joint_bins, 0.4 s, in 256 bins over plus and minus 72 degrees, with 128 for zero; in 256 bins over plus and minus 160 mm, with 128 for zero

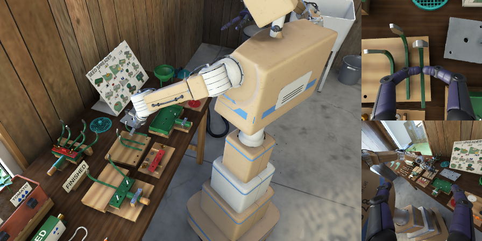R joints 66 59 -37 125 -57 29 -157, 339 -124 1351, 7 91 -40, 86 -26 -44, 126, tips 0 -74 146, 0 74 147. L joints 54 41 -91 68 -40 -36 -131, 462 417 873, 35 25 -90, 56 -83 -1, 2, tips 0 10 130, 0 -9 131. Torso joints 695. Base. Camera -494 821 1955, 56 -43 -71, -61 -79 -1

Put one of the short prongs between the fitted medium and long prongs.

128 128 128 128 128 128 128 255 128 128 128 128 128 128 139 143 137 156 100 122 144 0 128 126 126 128 130 127 128 128 128 128
